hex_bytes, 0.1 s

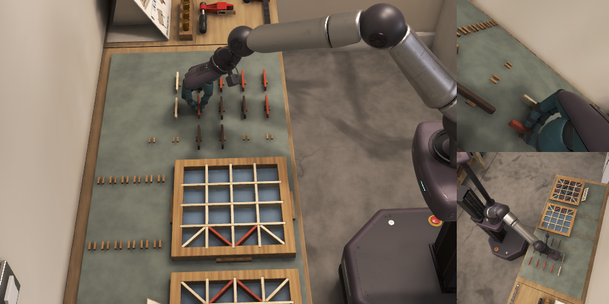R -102 1216 1189, -3 100 0, -100 -3 -3, 1, tips 14 40 124, 24 55 126, 6 56 125, -10 40 62, -21 39 56. Base. Camera 1254, -1 77 64, 100 2 0

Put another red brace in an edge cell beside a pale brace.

83D8017A58087FB7E4FE98008008008008008008008008008017FF7EF800800800800800800
